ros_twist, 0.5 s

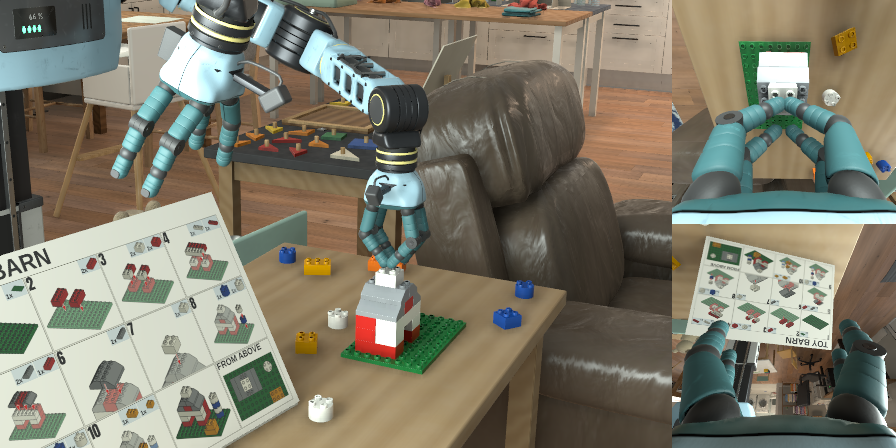R 528 -237 381, -39 -4 -92, 10 -99 -1, 112, tips 19 -66 131, 19 66 131, -19 66 131, -19 -66 131. L 529 235 137, 1 -2 -100, -100 -10 -1, 0, tips 19 6 128, 19 -6 128, -19 -10 131, -19 10 131. Base. Camera 1177 -987 626, -50 81 -30, 85 52 1

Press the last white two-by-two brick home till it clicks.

right_twist: {linear: {x: 0.003, y: 0.001, z: -0.001}, angular: {x: 0.00, y: 0.00, z: 0.00}}
right_gripper: {position: 0.112}
right_thumb: {thumb_x: 0.000, thumb_y: 0.000, thumb_z: 0.000}
right_index: {index_x: 0.000, index_y: 0.000, index_z: 0.000}
right_middle: {middle_x: 0.000, middle_y: 0.000, middle_z: 0.000}
right_ring: {ring_x: 0.000, ring_y: 0.000, ring_z: 0.000}
left_twist: {linear: {x: 0.001, y: -0.002, z: 0.037}, angular: {x: 0.00, y: 0.00, z: 0.00}}
left_gripper: {position: 0.009}
left_thumb: {thumb_x: 0.000, thumb_y: 0.008, thumb_z: 0.005}
left_index: {index_x: 0.000, index_y: 0.000, index_z: 0.000}
left_middle: {middle_x: 0.000, middle_y: 0.000, middle_z: 0.000}
left_ring: {ring_x: 0.000, ring_y: 0.000, ring_z: 0.000}
cmd_vel: {linear: {x: 0.000, y: 0.000}, angular: {z: 0.000}}
